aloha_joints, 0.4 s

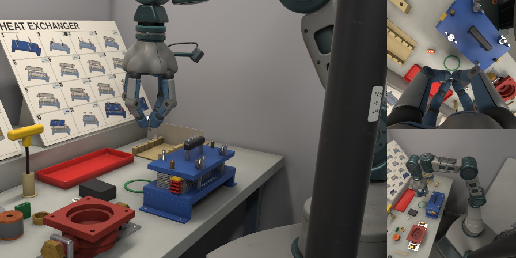R joints 50 -93 21 79 -1 80 -76, 468 157 147, 0 0 -100, -51 86 0, 11, tips 0 -15 157, 15 0 156, 0 15 156, -16 0 156. Torso joints 526. Base. Camera -356 491 369, 85 -45 -26, -46 -89 5
[0.870, -1.619, 0.359, 1.379, -0.025, 1.405, -1.332, 0.07, 0.000, -0.015, 0.157, 0.015, 0.000, 0.156, 0.000, 0.015, 0.156, -0.016, 0.000, 0.156, 0.526, 0.000, 0.000, 0.000]

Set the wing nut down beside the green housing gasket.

[0.844, -1.513, 0.589, 1.255, 0.012, 1.300, -1.488, 0.00, 0.000, -0.008, 0.153, 0.005, 0.000, 0.151, 0.000, 0.006, 0.151, -0.005, 0.000, 0.151, 0.527, 0.000, 0.000, 0.000]
